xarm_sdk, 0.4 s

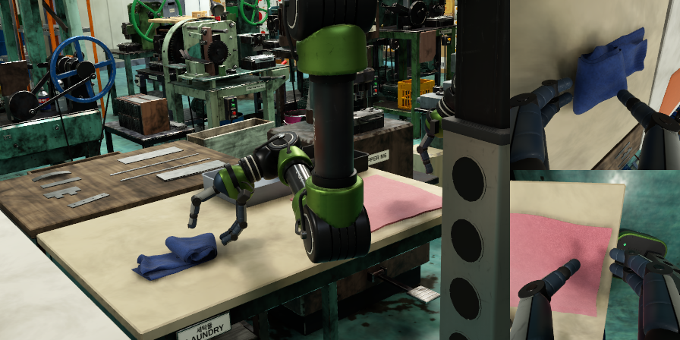R 411 -264 90, 4 2 -100, -95 -32 -5, 41, tips 0 -30 145, 12 28 146, -12 28 147. L 456 319 54, 11 54 -84, 16 82 55, 63, tips 0 40 145, 12 -39 146, -12 -39 146. Base. Camera -782 717 581, 88 -37 -29, -40 -91 -7
right.set_servo_cartesian([411.3, -264.0, 89.9, -177.2, 0.4, -71.5])
right.set_gripper_position(273)
right.move_thumb(0.0, -29.5, 145.4)
right.move_index(11.5, 28.4, 146.2)
right.move_middle(-11.5, 27.9, 146.6)
left.set_servo_cartesian([455.6, 318.8, 53.7, 146.7, 0.2, 168.9])
left.set_gripper_position(422)
left.move_thumb(0.0, 40.5, 145.3)
left.move_index(11.5, -39.1, 146.4)
left.move_middle(-11.5, -39.3, 146.4)
base.move(0.0, 0.0, 0.0)

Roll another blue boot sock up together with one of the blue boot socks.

right.set_servo_cartesian([411.8, -264.0, 89.7, -177.2, 0.4, -71.5])
right.set_gripper_position(274)
right.move_thumb(0.0, -30.0, 145.4)
right.move_index(11.5, 28.5, 146.1)
right.move_middle(-11.5, 28.6, 146.7)
left.set_servo_cartesian([456.0, 321.8, 36.2, 145.2, 0.2, 167.5])
left.set_gripper_position(420)
left.move_thumb(0.0, 41.0, 145.5)
left.move_index(11.5, -39.2, 146.1)
left.move_middle(-11.5, -39.6, 146.2)
base.move(-0.1, 0.1, 0.0)
